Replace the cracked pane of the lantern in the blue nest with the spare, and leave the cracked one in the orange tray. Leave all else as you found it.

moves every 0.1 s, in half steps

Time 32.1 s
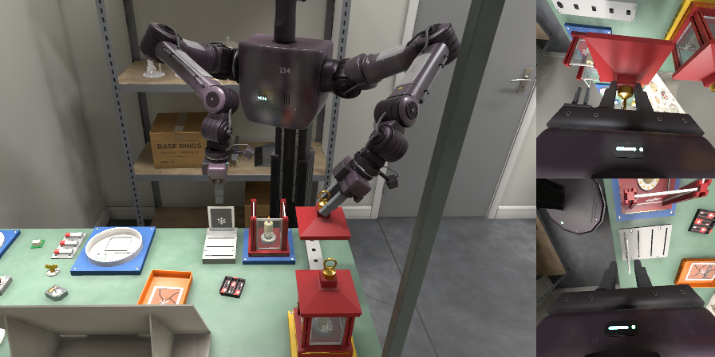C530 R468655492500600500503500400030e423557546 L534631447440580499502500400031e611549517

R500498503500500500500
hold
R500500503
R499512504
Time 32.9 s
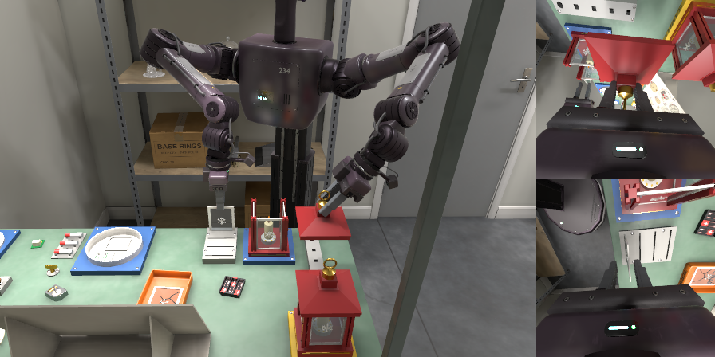C530 R468662492500600500503500400030e424561544 L534631447440580499502500400031e611549517

R499524504
R499512504
hold
hold
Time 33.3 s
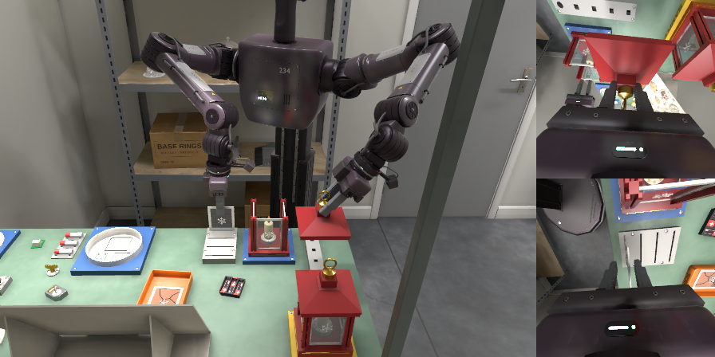C530 R468666492500600500503500400030e424563543 L534631447440580499502500400031e611549517

R500498503500502500470
hold
R500500503500500500500
hold
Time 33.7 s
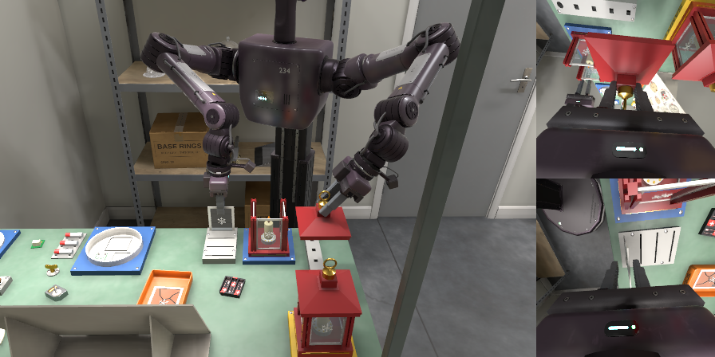C530 R468666492500600500503500400019e424563543 L534631447440580499502500400031e611549517

hold
hold
hold
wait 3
R499490504
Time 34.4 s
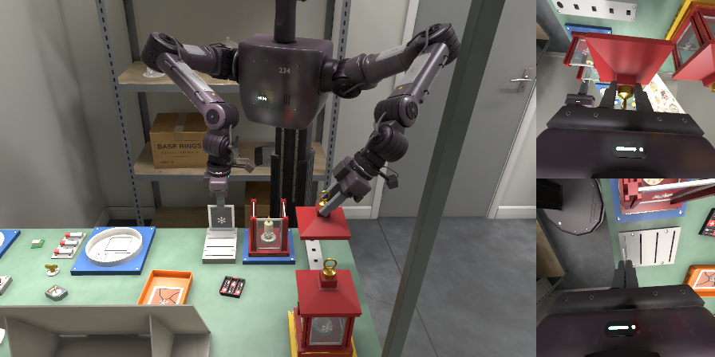C530 R468666492500600500503500400001e424563543 L534631447440580499502500400031e611549517

R499480504
R499466504
R500452503
R497428503
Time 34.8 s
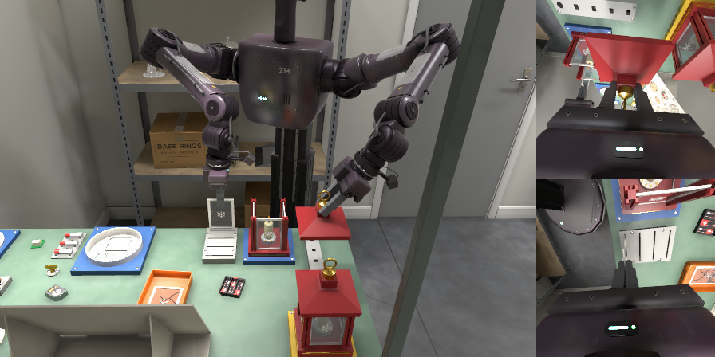C530 R468659492500600500503500400001e423559545 L534631447440580499502500400031e611549517

R499408504500500503500
R503398503
R514396502500500506500e536434520
R535404500e563426514
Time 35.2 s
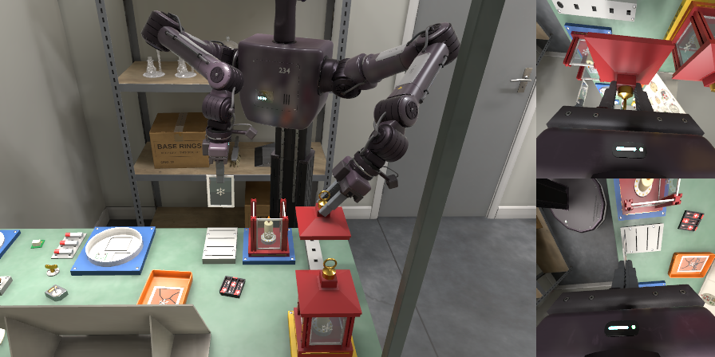C530 R469637492497600500503500400001e427547550 L534631447440580499502500400031e611549517

R562420497500500506500e578440507
R585444496e585468491
R598462497500500503500e591480486
R596478496500500503500e596484487
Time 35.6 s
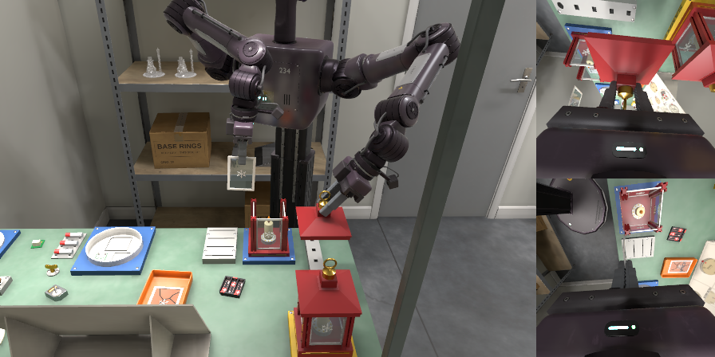C530 R487624491494600500503500400001e445537550 L534631447439580499502500400031e611549517

R588488496500500503500
R566504499500500503500
R545518501
R523526502
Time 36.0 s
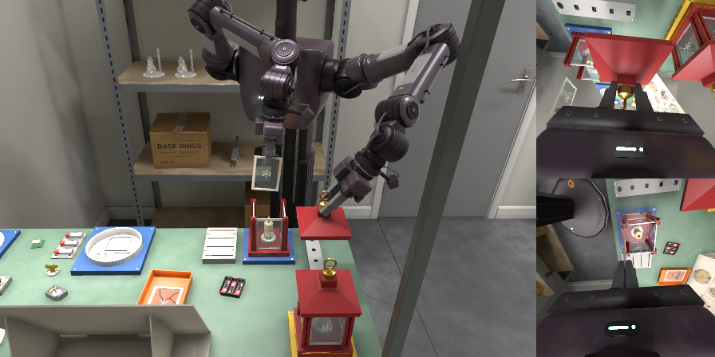C530 R503624490492600501503501400001e459537547 L534631447439580499502500400031e611549517

R507528504
R502518504
hold
R499500504
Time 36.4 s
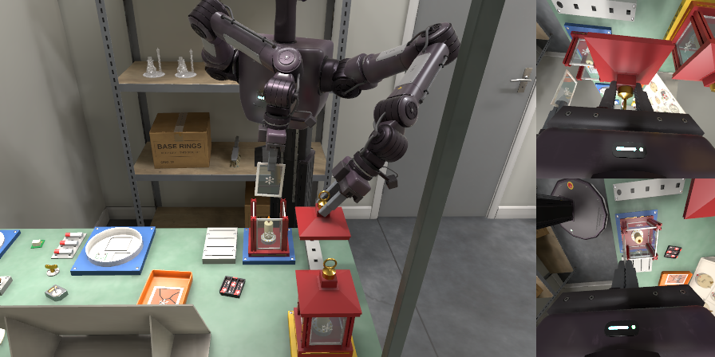C530 R504629490492600500503501400001e460539545 L533631447440580499502500400031e611549517

hold
hold
R500502503499498501500
R500508503
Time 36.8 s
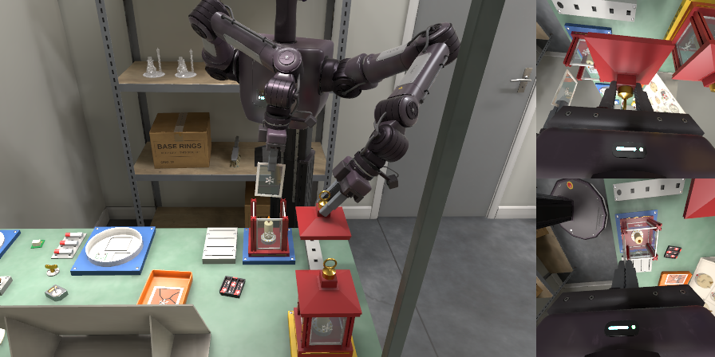C530 R504629490491600500503500400001e460539545 L534631447440580499502500400031e611549517

R500510503
R499510504
R499508504
R502506504
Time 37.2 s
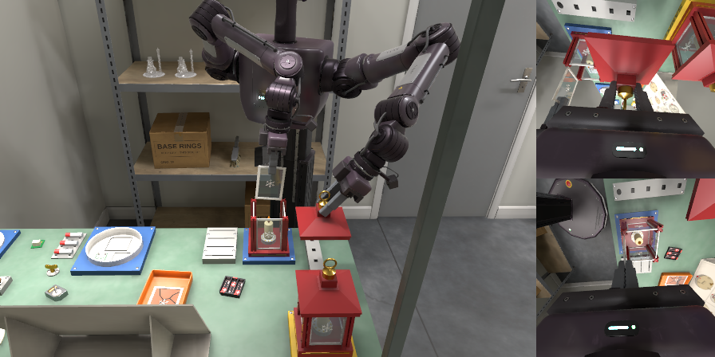C530 R505631490491600500503500400001e460541544 L534631447440580499502500400031e611549517

R502508504
R499510504
R494514503500500497500
R492520503501500493500
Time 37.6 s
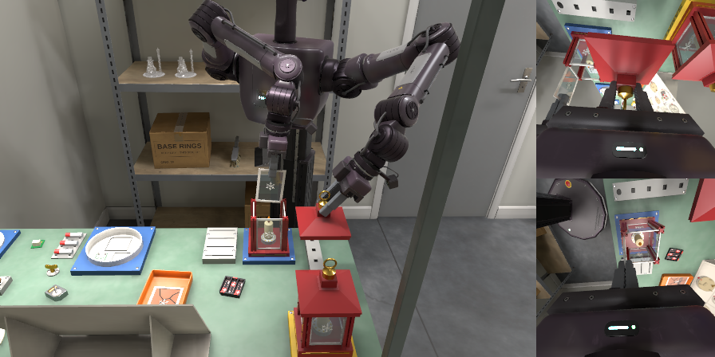C530 R505634490492600500503500400001e459542543 L534631447440580499502500400031e611549517

R492526503500500492500
R493534505500500492500
R494546503500500492500
R494556503500500494500
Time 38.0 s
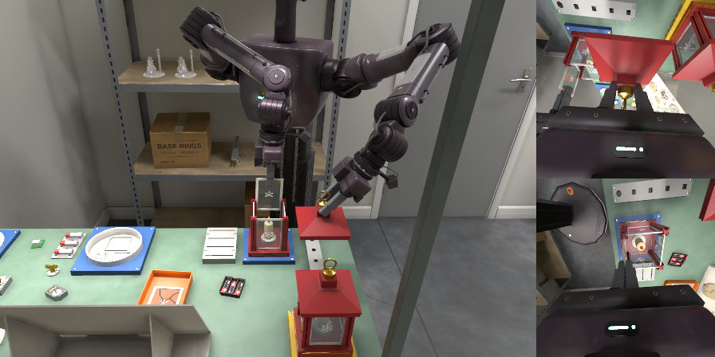C530 R503642490498600500503500400001e453546541 L534631447440580499502500400031e611549517

R497560503
R499558504
R499548504
R497538503
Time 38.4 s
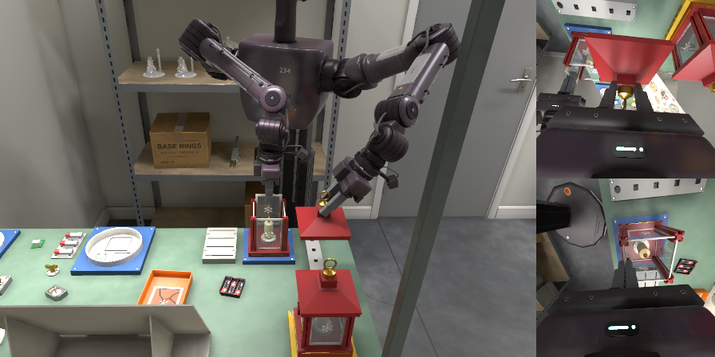C530 R503655490499600500503500400001e453553537 L534631447440580499502500400031e611549517

R497528503
R499518504
R499508504
hold
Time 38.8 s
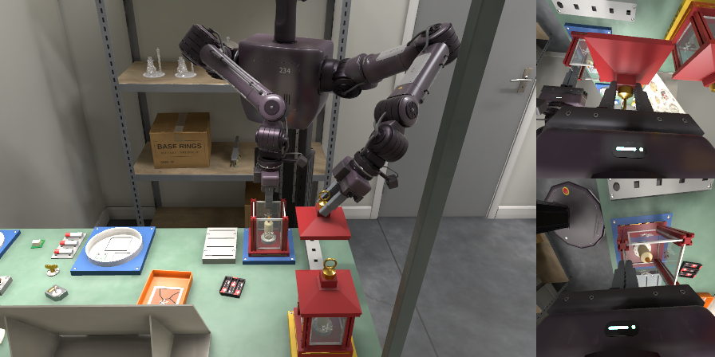C530 R503660490499600500503500400001e453556536 L534631447440580499502500400031e611549517

hold
hold
R500500503500500500523
hold
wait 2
